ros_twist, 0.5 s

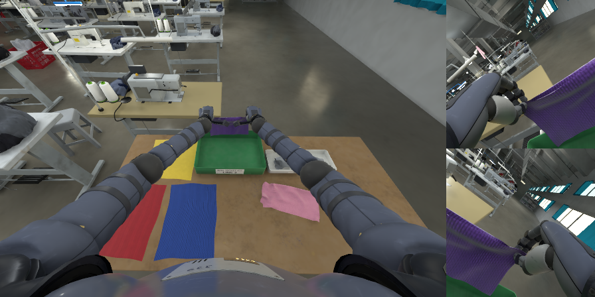R 801 -147 210, 51 0 -86, 86 1 51, 1, tips 16 43 122, 20 59 125, 4 58 125, -12 53 122, -27 55 109. L 802 71 209, 51 0 -86, -86 0 -51, 0, tips 16 -47 121, 22 -59 125, 4 -56 124, -12 -54 121, -27 -55 109. Base. Head 0 52. Camera 126 0 786, 61 0 -79, 0 -100 0

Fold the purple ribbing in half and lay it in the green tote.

right_twist: {linear: {x: 0.011, y: 0.001, z: -0.010}, angular: {x: 0.00, y: -0.01, z: 0.00}}
right_gripper: {position: 0.000}
right_thumb: {thumb_x: 0.000, thumb_y: 0.000, thumb_z: 0.000}
right_index: {index_x: 0.000, index_y: 0.000, index_z: 0.000}
right_middle: {middle_x: 0.000, middle_y: 0.000, middle_z: 0.000}
right_ring: {ring_x: 0.000, ring_y: 0.000, ring_z: 0.000}
right_little: {little_x: 0.000, little_y: 0.000, little_z: 0.000}
left_twist: {linear: {x: 0.012, y: 0.001, z: -0.011}, angular: {x: 0.00, y: -0.01, z: 0.01}}
left_gripper: {position: 0.000}
left_thumb: {thumb_x: 0.000, thumb_y: 0.000, thumb_z: 0.000}
left_index: {index_x: 0.000, index_y: 0.000, index_z: 0.000}
left_middle: {middle_x: 0.000, middle_y: 0.000, middle_z: 0.000}
left_ring: {ring_x: 0.000, ring_y: 0.000, ring_z: 0.000}
left_little: {little_x: 0.000, little_y: 0.000, little_z: 0.000}
cmd_vel: {linear: {x: 0.000, y: 0.000}, angular: {z: 0.000}}
head: {pan: 0.00, tilt: 0.00}
